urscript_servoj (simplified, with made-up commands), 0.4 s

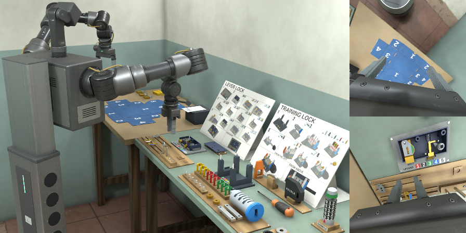R joints 104 34 -118 114 -67 3 13, 480 -248 879, 1 0 -100, -44 -90 0, 32. L joints 130 28 -127 90 -75 35 145, 561 292 1089, 0 0 -100, 0 100 0, 110. Torso joints 699. Base. Camera -1047 -1542 1609, 73 61 -31, 64 -77 0
right: servoj([1.8210, 0.5910, -2.0541, 1.9834, -1.1757, 0.0485, 0.2352])
right: rq_move(181)
left: servoj([2.2719, 0.4858, -2.2191, 1.5623, -1.3045, 0.6103, 2.5265])
left: rq_move(0)
set_torso([0.699])
set_base([0.000, 0.000, 0.0000])

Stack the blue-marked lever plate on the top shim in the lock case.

right: servoj([1.8041, 0.4825, -2.0261, 2.2244, -1.1714, -0.0417, 0.5676])
left: servoj([2.2725, 0.4839, -2.2192, 1.5601, -1.3053, 0.6117, 2.5255])
set_base([0.000, 0.000, -0.0002])
